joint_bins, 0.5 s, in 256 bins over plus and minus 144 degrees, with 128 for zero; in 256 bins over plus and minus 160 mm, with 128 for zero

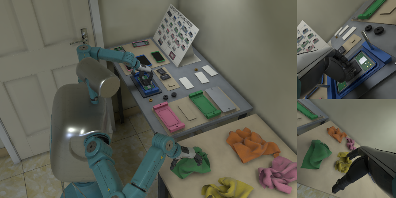R joints 137 84 -89 123 87 -86 39, 474 -370 194, 0 0 -100, 100 0 0, 96, tips 15 -12 123, 21 106 124, 4 106 125. L joints 117 95 -101 128 62 -64 49, 476 422 35, 0 0 -100, -99 -17 0, 28, tips 15 -25 124, 21 -67 125, 4 -70 126. Torso joints 157. Base. Camera 163 -1114 1318, 15 72 -68, 97 -23 -2

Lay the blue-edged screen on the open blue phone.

128 128 128 128 128 128 128 255 128 128 128 128 128 128 128 128 128 129 128 130 128 130 126 127 86 128 130 129 128 126 128 128 128 128 128 128 128 128
